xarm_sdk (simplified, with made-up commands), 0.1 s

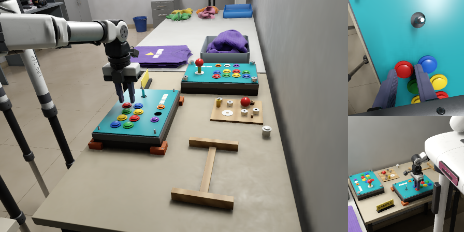R 559 108 81, 1 -1 -100, 99 15 1, 28. Base. Camera 1004 -554 480, -33 78 -52, 93 35 -7
arm.set_servo_cartesian([558.7, 108.3, 81.1, 179.6, 0.6, 98.9])
arm.set_gripper_position(220)
base.move(0.0, 0.0, 0.0)

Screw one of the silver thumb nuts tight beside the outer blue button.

arm.set_servo_cartesian([585.1, 125.4, 93.6, 179.6, 0.5, 100.8])
base.move(-0.1, 0.0, 0.0)
